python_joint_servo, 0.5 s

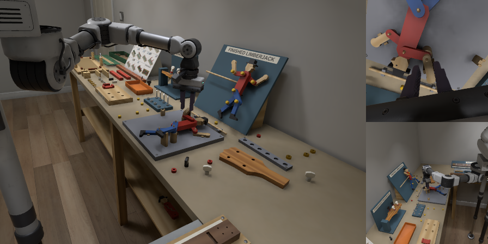R joints -47 102 92 109 80 84 -90, 712 -61 95, 0 0 -100, -49 87 0, 25. Torso joints 637. Base. Camera 122 -712 440, 60 68 -43, 77 -64 5
arm.servo_j([-0.821, 1.778, 1.613, 1.897, 1.393, 1.467, -1.573])
arm.gripper.move(0.025)
torso.move(0.637)
base.move(0.000, 0.000, 0.000)

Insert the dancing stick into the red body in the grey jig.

arm.servo_j([-0.587, 1.821, 1.667, 1.581, 1.327, 1.471, -2.177])
arm.gripper.move(0.030)
